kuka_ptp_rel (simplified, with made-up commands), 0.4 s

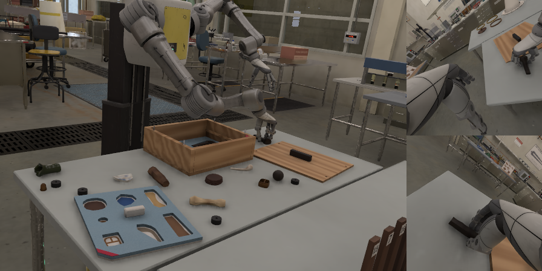R joints 45 2 -76 83 23 -54 34, 505 240 16, 1 2 -100, 52 85 2, 26, tips 15 27 134, 25 68 135, 5 70 135, -11 44 65. L joints 70 120 -104 126 -119 21 -137, 378 484 214, 0 0 -100, -100 0 0, 104, tips 9 10 133, 25 -112 135, 6 -113 135, -11 -113 131. Torso joints 795. Base. Camera 951 -1424 529, -40 87 -30, 89 44 10

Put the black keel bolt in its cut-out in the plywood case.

R: PTP_REL {A1 1.60, A2 1.32, A3 1.10, A4 4.30, A5 1.97, A6 -3.49, A7 -0.31}
R: GRIP(11.1)
R: SET_thumb({thumb_x -0.7, thumb_y -2.1, thumb_z 2.2})
R: SET_ring({ring_x 0.0, ring_y 1.2, ring_z -2.9})
L: PTP_REL {A1 0.08, A2 0.12, A3 -0.01, A4 0.21, A5 -0.23, A6 0.10, A7 0.21}
